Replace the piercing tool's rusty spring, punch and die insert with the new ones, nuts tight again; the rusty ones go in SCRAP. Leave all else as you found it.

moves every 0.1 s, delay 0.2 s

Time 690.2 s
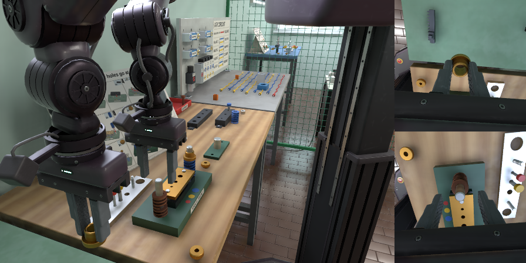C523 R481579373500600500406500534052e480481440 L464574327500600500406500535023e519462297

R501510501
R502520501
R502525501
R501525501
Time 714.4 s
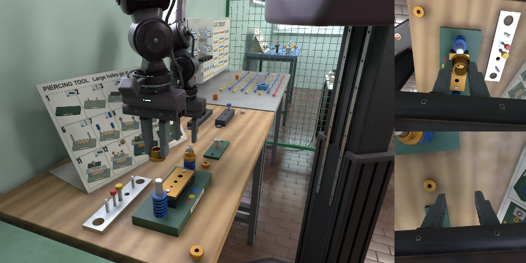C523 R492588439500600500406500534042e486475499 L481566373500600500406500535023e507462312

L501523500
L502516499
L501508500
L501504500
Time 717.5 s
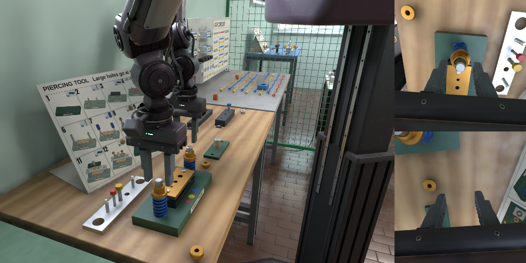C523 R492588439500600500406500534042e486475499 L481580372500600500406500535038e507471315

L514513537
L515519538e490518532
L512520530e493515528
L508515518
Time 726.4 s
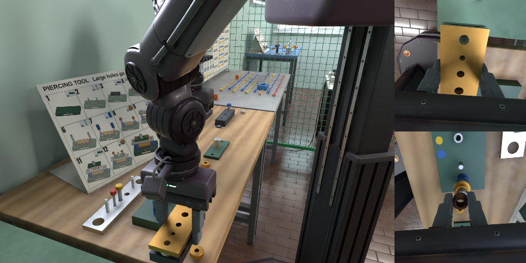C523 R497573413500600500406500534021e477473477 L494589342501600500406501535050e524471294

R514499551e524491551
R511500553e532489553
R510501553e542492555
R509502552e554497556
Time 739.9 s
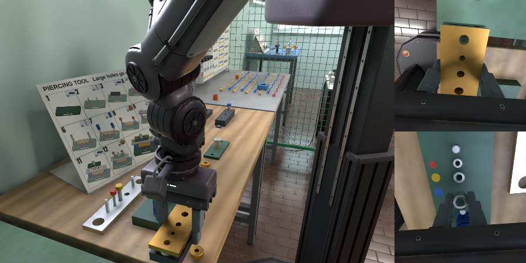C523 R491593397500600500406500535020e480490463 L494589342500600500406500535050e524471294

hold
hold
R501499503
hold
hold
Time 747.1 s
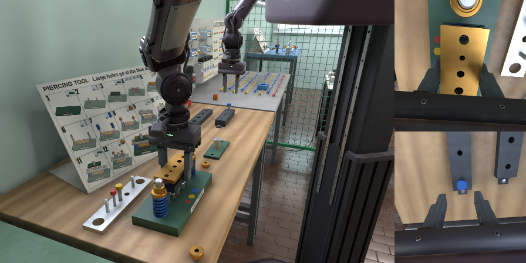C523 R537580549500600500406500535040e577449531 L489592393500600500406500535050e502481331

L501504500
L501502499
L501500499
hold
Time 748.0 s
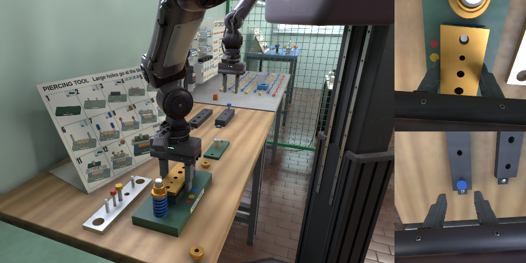C523 R537580549500600500406500535040e577449531 L489598393500600500406500535050e503486333

L501502500
hold
hold
hold
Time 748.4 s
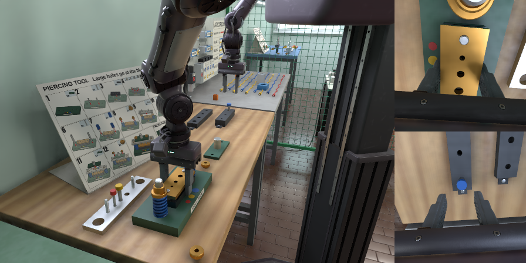C523 R537580549500600500406500535040e577449531 L489601393500600500406500535050e503487334

R500510499 L501501499500500500514
R499521500
R498526500
R499525499
R501519499
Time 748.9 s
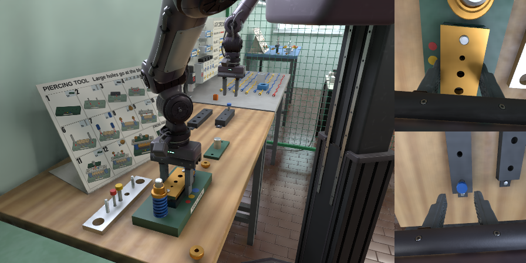C523 R536585549500600500406500535040e574452532 L489601393500600500406500535050e503487335

R502511499501500500460 L502499499
R502504499 L502493499
L502486499
R501499499 L501479499
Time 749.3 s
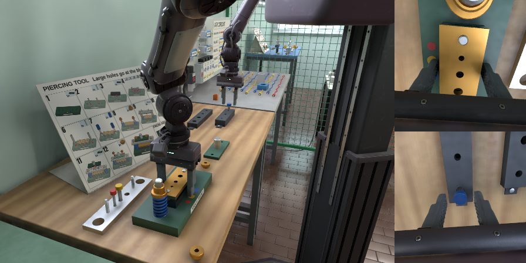C523 R536594549500600500406500535040e568457534 L489601393500600500406500535064e503487334

L499475499500500500508e495483496
L492476498
L482480497
L467487496
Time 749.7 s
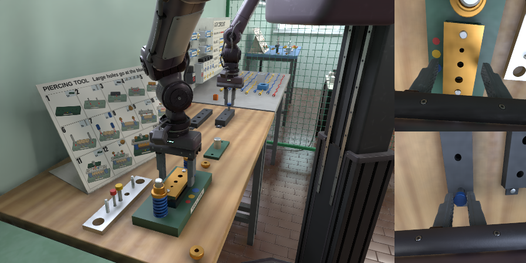C523 R536594549500600500406500535019e568458535 L488593393500600500406500535064e502482332

L455492494
L451497494
L451501494
L460506495
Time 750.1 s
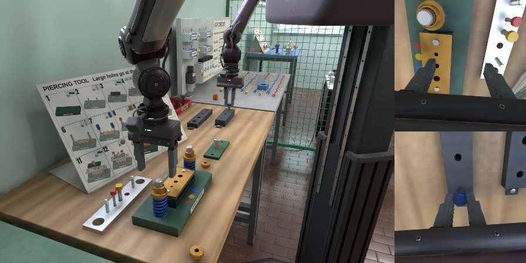C523 R536594549500600500406500535019e568458535 L474587391500600500406500535072e500478334

L472509496
L487506497
L497502498
hold
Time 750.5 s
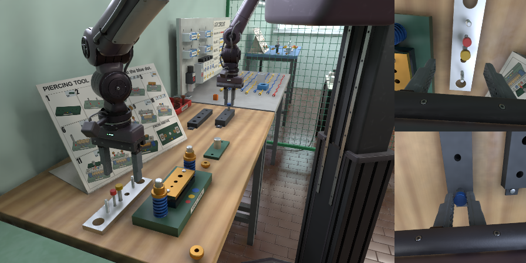C523 R536594549500600500406500535019e568457534 L455590389501600500406501535072e499480344

hold
hold
hold
R501493500 L501512499
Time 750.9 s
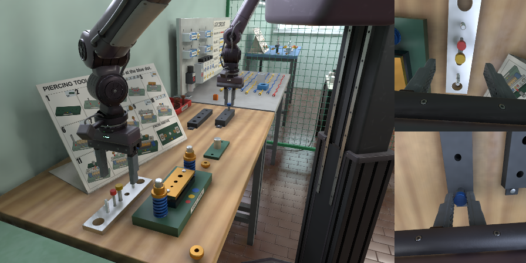C523 R536594549500600500406500535019e568457534 L455590389500600500406500535072e499481344

R501486499 L501525499
R501479499e512491496 L502531499
R501475497e516488494 L502530499
R498477486 L502523499
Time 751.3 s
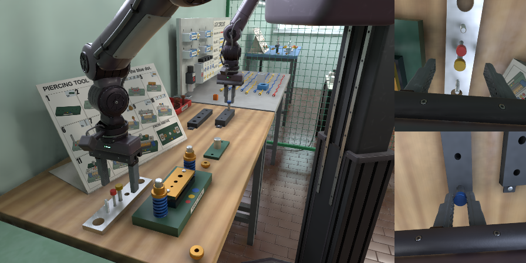C523 R536590549500600500406500535019e570456534 L455598389501600500406501535072e500484347

R494482473 L501514499500500501460
R490485461 L500506499500500501460
R489487454e504499498 L501502499500500501460
R488488452 L501499499500500500460
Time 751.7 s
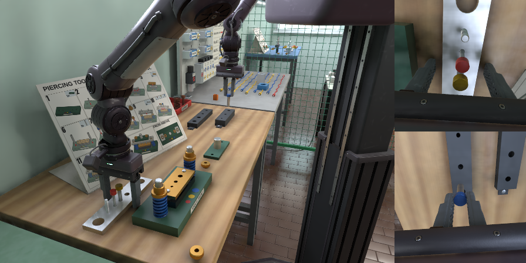C523 R534581541500600501406500535019e576450531 L455607389500600500406500535072e503491354

R488489451 L501498499500500500460
R488490451 L501498499501500500490
R488491451e488509506 L501498499500500500490
R488492450e482514508 L501498499500500500490
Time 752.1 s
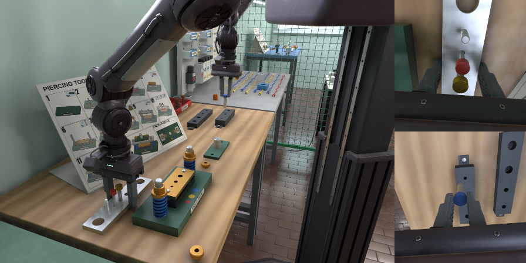C523 R528576519500600501406500535019e577450531 L455607389500600500406500535052e503492354

R489492451
R488492451499500500500
R488493451
R488493451
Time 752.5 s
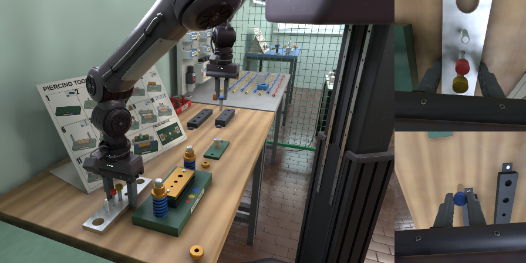C523 R522573497500600500406500535019e569454534 L455607389500600500406500535052e504492354

R488494450
R488494450
R489495449
R488496449
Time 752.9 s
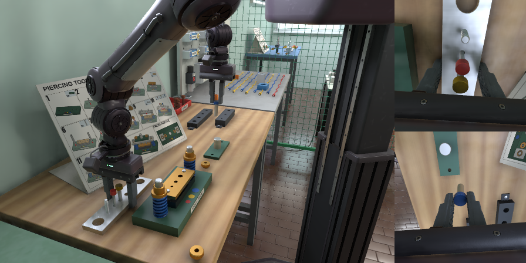C523 R516570476500600500406500535019e543461537 L455607389500600500406500535052e503492354

R489498451
R491501459
R494503469
R498502483
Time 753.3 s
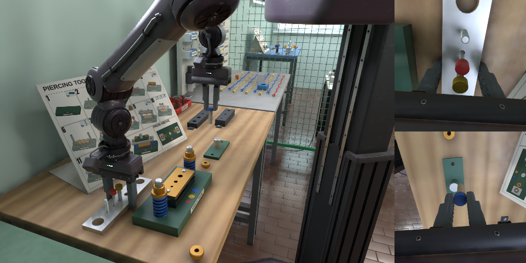C523 R510570453500600500406500535019e502469520 L455607389500600500406500535052e503492354

hold
hold
hold
R501500499
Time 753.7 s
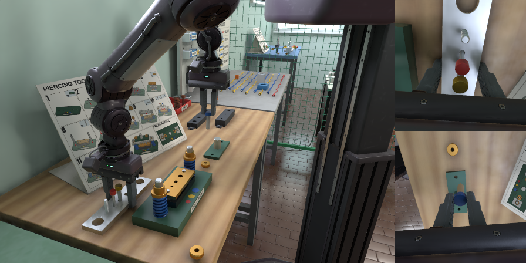C523 R509570448500600500406500535019e498471515 L455607389500600500406500535052e503492354

hold
hold
L503497499
hold
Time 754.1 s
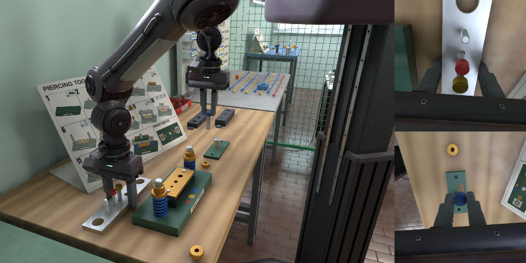C523 R509571448500600500406500535019e498471515 L455607389500600500406500535052e503492354

hold
hold
L502491499
L502485499
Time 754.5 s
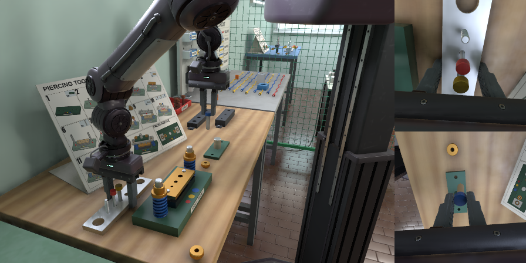C523 R509571448500600500406500535019e498471515 L455607389500600500406500535052e503492354

L500477499
L502470500
L505467501e492479485
L510468503e493480486
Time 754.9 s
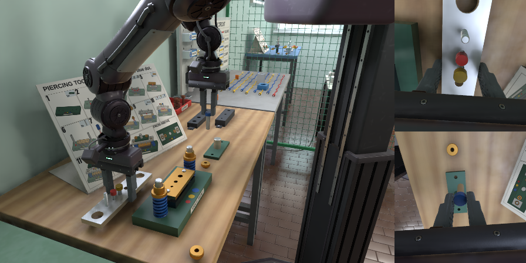C523 R509571448500600500406500535019e498471515 L455599389500600500406500535052e501486348

L519467506e495481484
L527464510e497481482
L533464512e498483484
L534467512e499485488
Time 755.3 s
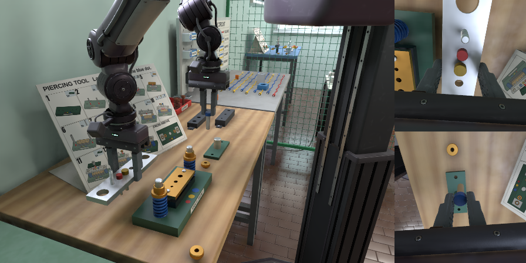C523 R509571448500600500406500535019e498471515 L461588391500600500406500535052e499479342

L529475511e499491495
L522483509e499494499
L513491504e499497501
L505495501e500498499
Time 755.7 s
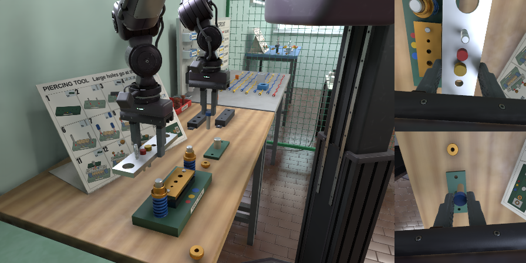C523 R509571448500600500406500535019e498471515 L474576396500600500406500535052e499473336

R501499499 Le500500500
hold
hold
hold
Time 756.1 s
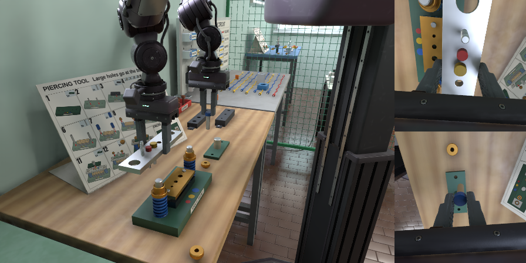C523 R509571448500600500406500535019e498471515 L476575397500600500406500535052e499473335

hold
hold
L501498500
hold
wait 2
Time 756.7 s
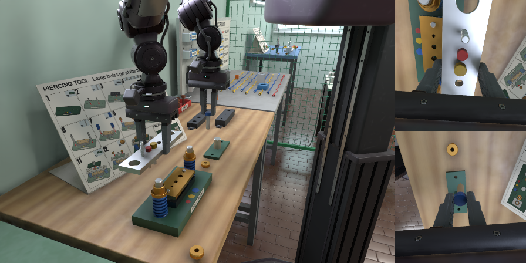C523 R509571448500600500406500535019e498471515 L476576397500600500406500535052e499473335

L513497495
L525498491
L531499489
L528500490
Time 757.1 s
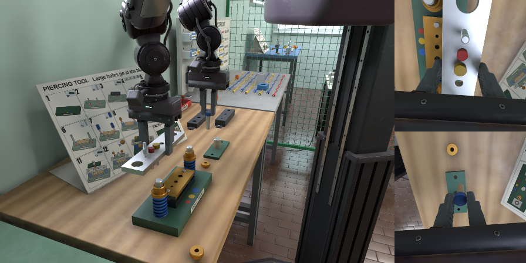C523 R509571449500600500406500535019e498471515 L479576396500600500406500535052e499473334

L519505494500501500500
L508509498e500503502
L502510499
L501508499
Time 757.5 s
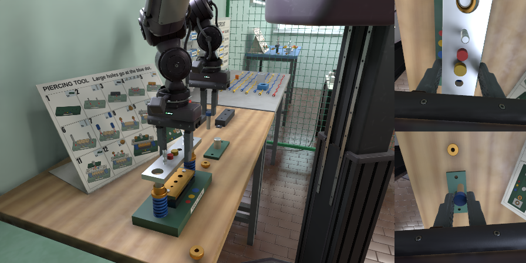C523 R509570448500600500406500535019e498471515 L489579393500600500407500536052e501475328

L502506499
L502503499
hold
L501497500
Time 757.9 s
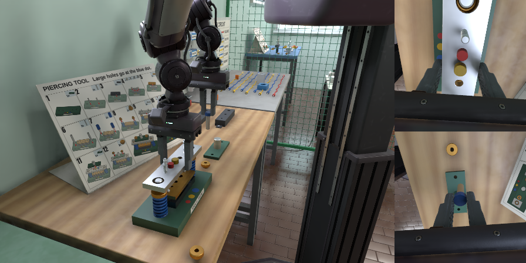C523 R509571449500600500406500535019e498471516 L489584393500600500407500536052e501477330

hold
hold
L501499500
L501502499
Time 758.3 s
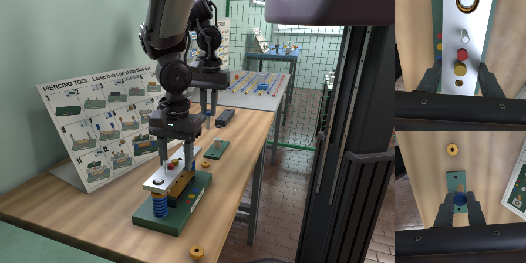C523 R509571448500600500406500535019e498471516 L489584393500600500407500536052e501478330

L502503499
L501502499
L501500499
hold
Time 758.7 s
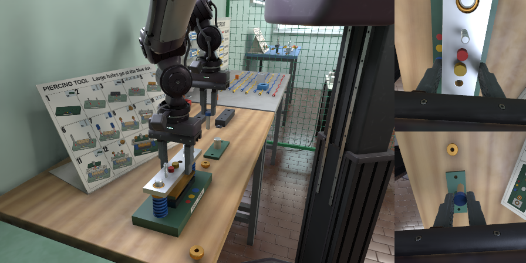C523 R509571448500600500406500535019e498471516 L489587393500600500407500536052e502479330

hold
L501501499500500500514
hold
hold
hold
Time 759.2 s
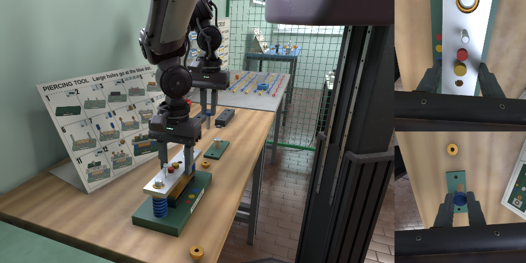C523 R509571448500600500406500535019e498471515 L489587393500600500407500536052e502479330

hold
L502500499
hold
hold
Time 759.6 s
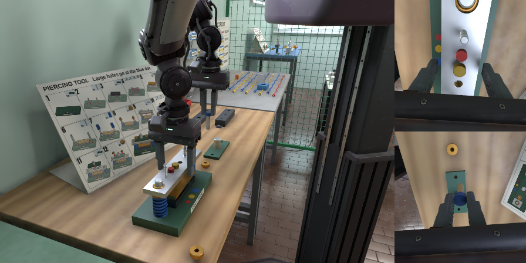C523 R509571448500600500406500535019e498471515 L488587393500600500407500536066e502479331

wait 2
L501496499
L501490499
L501483500500500500482
L501477500
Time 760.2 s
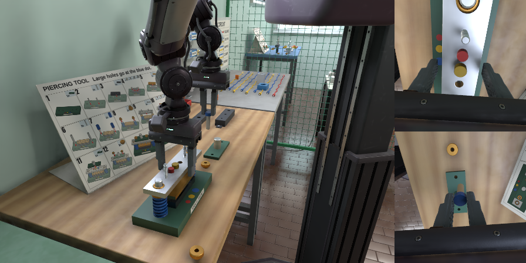C523 R509571448500600500406500535019e498471515 L489587393500600500407500536066e502479330

R499497493 L503474494500494500500
R494493481 L505472484500483501500e505486478
R490489469 L509478471500470500500e511490468
R487487459 L511488461500459500500e518499461
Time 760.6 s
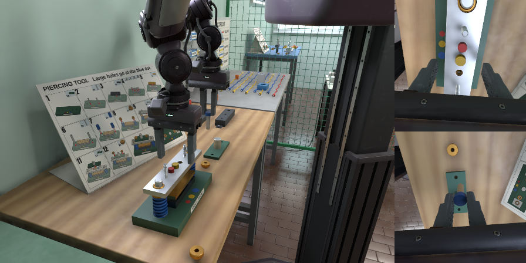C523 R508570447500600500406500535019e494472512 L489576391500600500404500529052e502473324

R485486454e468495452 L513499456500454500500e524505460
R485486454e471486449 L514506456500452500500e527507462
R485487455e476479449 L515512457500452500500e530508464
R485488456e483483453 L515517458500452499500e532510467
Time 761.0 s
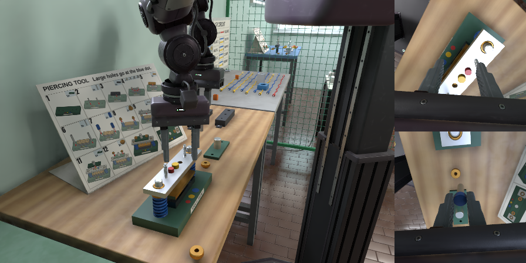C523 R503565431500600500406500535019e483471497 L493572376499600500403499475048e509473311

R485490456e489492457 L513523460500455499500e532512472
R484493455e492490456 L512529463500459500500e530512478
R486498461e495489461 L509531472500468500500
R490506472e498497471 L505530483500481500500e509509496
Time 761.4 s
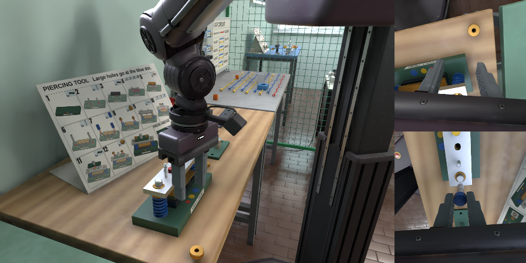C523 R496560411500600500406500535019e475464475 L499580358500600500444500417048e524478296

R494508485 L503521493499491501500e504510501
L501508500
R501500502 L501500502500500500500
hold
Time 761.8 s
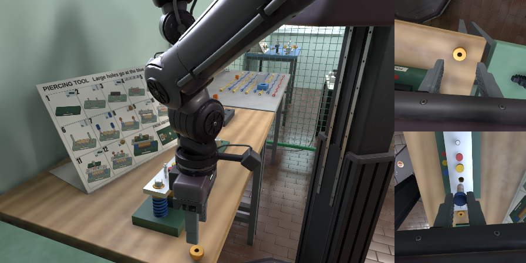C523 R490562397500600500406500535019e474462462 L501592348500600500475500403048e530483293

hold
hold
hold
hold
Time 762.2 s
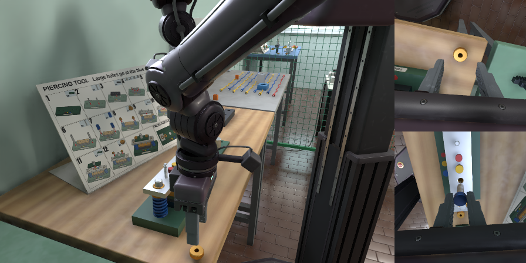C523 R491562397500600500406500535019e474462462 L502592349500600500475500403048e530483293

hold
R501499503 L500499503
R501499504
L500499502
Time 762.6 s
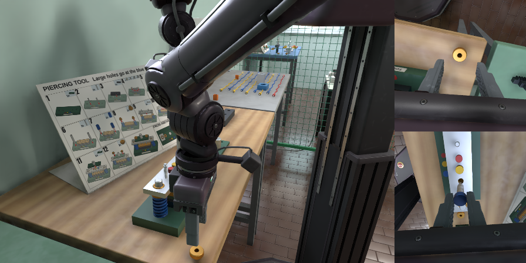C523 R491562397500600500406500535019e474462462 L501592349500600500475500403048e530483293

hold
hold
R501511501
R502522501
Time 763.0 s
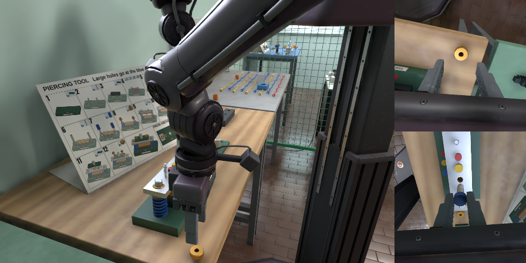C523 R490562398500600500406500535019e474462463 L501592349500600500475500403048e530483293

R502520501
R501513502
R501509501
R501506501
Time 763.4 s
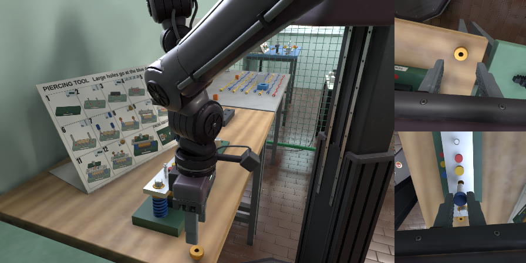C523 R491569398500600500406500535019e474467461 L501592349500600500475500403048e530483293

R501502501
R501500501
hold
hold
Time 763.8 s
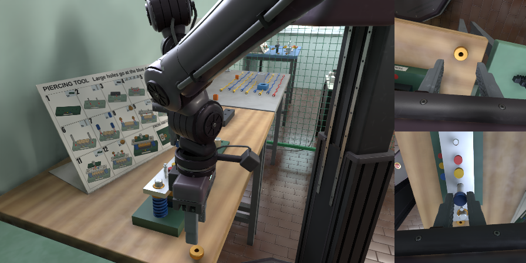C523 R491572398500600500406500535019e474468461 L501592349500600500475500403048e530483293

R501506501 L501511500
R501513501 L501522500
R501516501 L501527501
R500515501 L501525501
R501512501e501505495 L501519501
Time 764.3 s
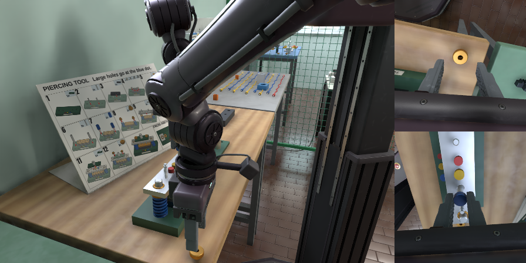C523 R491576398500600500406500535019e475472460 L501599349500600500475500403048e529487295

R501510501 L501512501500499501460
R501507501 L501505501500499501460
R501505501 L501501501500500500460
R501503501
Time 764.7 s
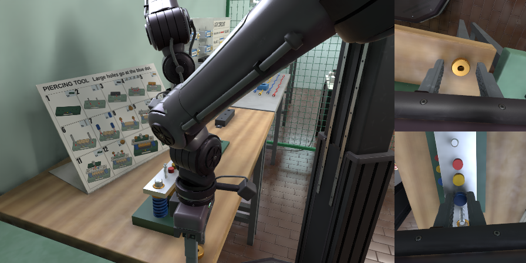C523 R491582398500600500406500535019e475474459 L501607349500600500476500403048e529491297

L501499501500500500463
hold
hold
hold
